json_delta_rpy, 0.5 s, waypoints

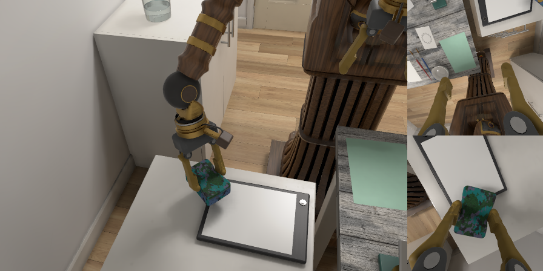R 581 -346 824, 20 25 -95, 77 -64 -1, 54. L 427 -50 1040, 0 0 -100, 0 -100 0, 100. Camera 1008 -214 1407, -67 -21 -71, -26 97 -5

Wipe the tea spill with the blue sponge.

{"right": {"position": {"x": -27.0, "y": -69.5, "z": -18.8}, "rotation": {"roll": 1.3, "pitch": -1.0, "yaw": 25.0}}, "left": {"position": {"x": 0.0, "y": 0.2, "z": 0.0}, "rotation": {"roll": 0.0, "pitch": -0.1, "yaw": 0.0}}}
